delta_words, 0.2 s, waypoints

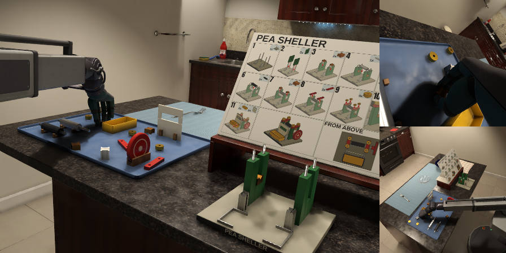R -297 362 1188, 10 99 -1, 3 1 100, 17, tips 15 33 121, 21 65 123, 4 64 123, -13 78 120, -26 77 107. Base. Camera 381, 2 29 96, 100 -7 0

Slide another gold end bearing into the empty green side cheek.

R right 3 up 16 near 2 cw 2 close 15t503526489i499485496m500490496r500500500l499500500
